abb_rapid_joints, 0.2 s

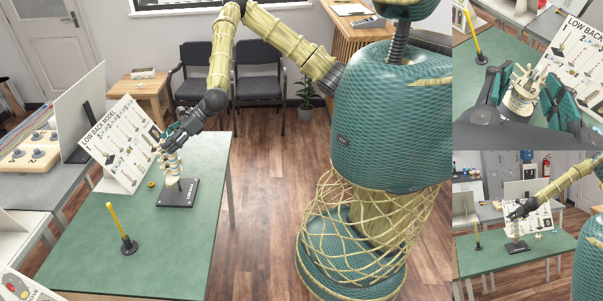R joints 138 41 39 123 50 58 104, 792 -226 264, 80 -14 -58, -17 -99 0, 57. Torso joints 523. Base. Camera 885 669 860, -26 -76 -60, -92 38 -8
MoveAbsJ [138.1,41.3,39.4,123.2,50.0,58.3,104.3], vmax, fine, tool0;
g_MoveTo 57.0;
Set_torso [523.3];
Set_base [0.0,0.0,0.0];

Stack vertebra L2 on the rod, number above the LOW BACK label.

MoveAbsJ [138.2,41.4,39.4,123.1,50.0,58.3,104.3], vmax, fine, tool0;
g_MoveTo 59.5;
